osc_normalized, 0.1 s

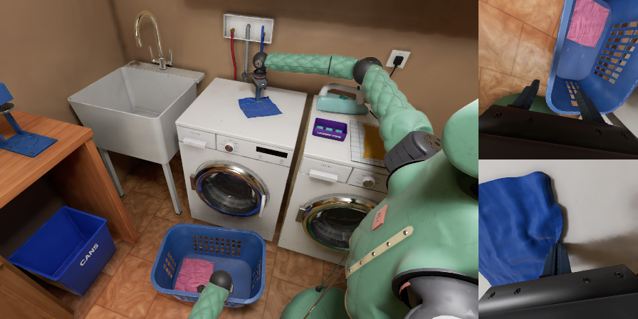R 726 -802 863, 0 0 -100, 62 -78 0, 2. L 544 61 390, 4 -19 -98, 27 -94 20, 71. Camera 365 422 1549, 26 -69 -68, -93 -38 3

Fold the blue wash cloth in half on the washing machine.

[-0.001, 0.002, 0.000, 0.000, 0.000, 0.000, 1.00, 0.000, 0.000, 0.000, 0.000, 0.000, 0.000, -0.29]
